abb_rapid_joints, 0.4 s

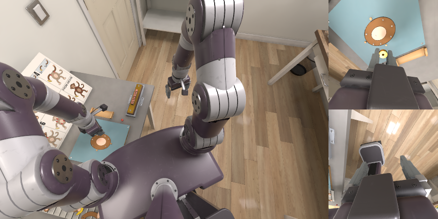R joints 12 10 28 122 0 20 -12, 332 -247 125, 0 0 -100, 0 -100 0, 94. L joints 1 5 43 120 -4 12 107, 304 194 86, -1 1 -100, 97 24 -1, 23. Torso joints 769. Base. Camera -3 -25 762, 38 -17 -91, -40 -92 0
T_ROB_R: MoveAbsJ [11.9,10.4,27.6,122.4,-0.3,19.6,-11.6], vmax, fine, tool0;
T_ROB_R: g_MoveTo 94.0;
T_ROB_L: MoveAbsJ [0.5,5.5,43.3,119.9,-4.1,11.9,107.5], vmax, fine, tool0;
T_ROB_L: g_MoveTo 23.4;
Set_torso [768.6];
Set_base [0.0,0.0,0.0];

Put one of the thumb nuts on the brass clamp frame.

T_ROB_R: MoveAbsJ [12.0,10.4,27.6,122.3,-0.1,19.7,-11.9], vmax, fine, tool0;
T_ROB_L: MoveAbsJ [-17.3,12.3,39.6,110.4,-0.4,18.2,136.4], vmax, fine, tool0;
T_ROB_L: g_MoveTo 0.3;
Set_base [-0.2,0.0,0.0];
